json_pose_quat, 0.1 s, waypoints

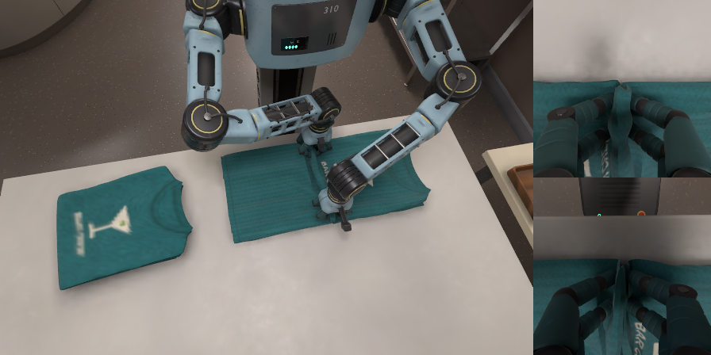R 276 7 17, 0 1 -100, 0 100 1, 6, tips 19 -10 128, 19 12 128, -19 10 127, -19 -13 128. L 481 6 18, 0 0 -100, 0 -100 0, 4, tips 18 8 128, 19 -12 128, -19 -12 127, -19 8 127. Base. Camera 719 -214 852, -41 7 -91, 17 98 -1
{"right": {"position": [0.276, 0.007, 0.017], "rotation": [0.001, 0.001, -1.000, -0.003], "gripper": 0.006, "thumb": [0.019, -0.010, 0.128], "index": [0.019, 0.012, 0.128], "middle": [-0.019, 0.010, 0.127], "ring": [-0.019, -0.013, 0.128]}, "left": {"position": [0.481, 0.006, 0.018], "rotation": [0.001, -1.000, -0.001, 0.000], "gripper": 0.004, "thumb": [0.018, 0.008, 0.128], "index": [0.019, -0.012, 0.128], "middle": [-0.019, -0.012, 0.127], "ring": [-0.019, 0.008, 0.127]}, "base": [0.000, 0.000, 0.000]}

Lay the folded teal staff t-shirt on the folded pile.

{"right": {"position": [0.276, 0.007, 0.022], "rotation": [0.002, 0.001, -1.000, -0.002], "gripper": 0.000, "thumb": [0.019, 0.012, 0.116], "index": [0.019, -0.018, 0.109], "middle": [-0.019, -0.021, 0.107], "ring": [-0.019, 0.018, 0.109]}, "left": {"position": [0.481, 0.006, 0.023], "rotation": [0.000, -1.000, -0.001, 0.001], "gripper": 0.000, "thumb": [0.018, -0.013, 0.116], "index": [0.019, 0.020, 0.108], "middle": [-0.019, 0.016, 0.110], "ring": [-0.019, -0.018, 0.109]}}
